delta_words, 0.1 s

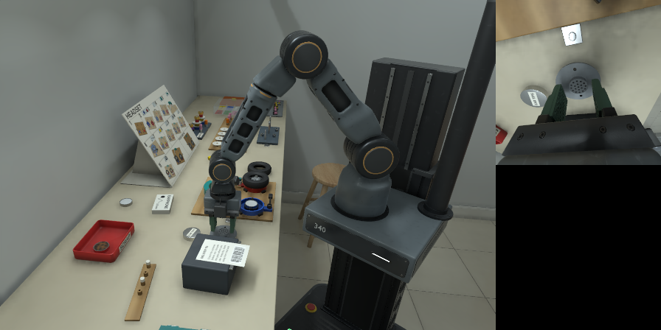R -53 593 811, 1 100 0, 99 -1 -11, 43. Base. Camera 621, 1 44 90, 100 -3 0

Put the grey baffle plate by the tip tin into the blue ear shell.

R down 2 tipaway 0 B500500500
